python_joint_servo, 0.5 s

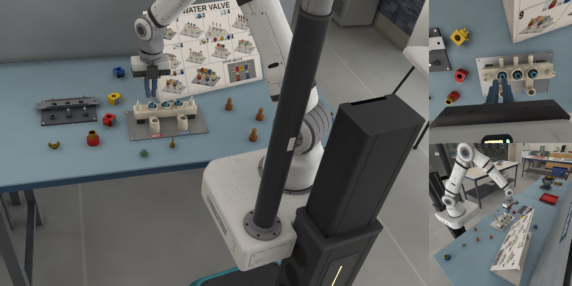R joints -30 30 110 0 40 37, 495 251 105, 0 1 -100, -12 -99 -1, 8. Torso joints 526. Base. Camera -607 564 893, 68 -34 -65, -38 -92 9
arm.servo_j([-0.521, 0.520, 1.912, 0.004, 0.704, 0.641])
arm.gripper.move(0.008)
torso.move(0.526)
base.move(0.000, 0.000, 0.000)

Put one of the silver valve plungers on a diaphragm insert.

arm.servo_j([-0.516, 0.531, 1.923, 0.000, 0.684, 0.639])
arm.gripper.move(0.000)
